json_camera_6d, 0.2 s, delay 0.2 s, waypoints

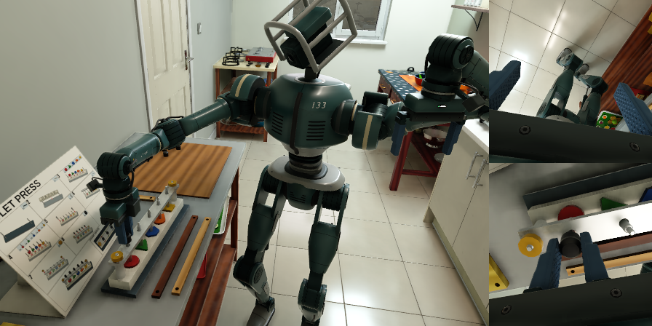R -314 192 904, -3 89 46, 20 -45 87, 24. L 394 -32 759, -3 88 47, -100 1 -8, 110. Base. Camera 740, 3 -88 -47
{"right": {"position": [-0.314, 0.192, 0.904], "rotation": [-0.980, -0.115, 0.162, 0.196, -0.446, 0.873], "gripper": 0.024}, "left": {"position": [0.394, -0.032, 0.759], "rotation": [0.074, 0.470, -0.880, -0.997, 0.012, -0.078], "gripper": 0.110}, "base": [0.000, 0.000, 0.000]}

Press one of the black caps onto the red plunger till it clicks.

{"right": {"position": [-0.315, 0.192, 0.904], "rotation": [-0.981, -0.108, 0.160, 0.192, -0.448, 0.873], "gripper": 0.034}, "left": {"position": [0.394, -0.032, 0.759], "rotation": [0.066, 0.473, -0.879, -0.997, 0.004, -0.073], "gripper": 0.110}, "base": [0.000, 0.000, 0.000]}
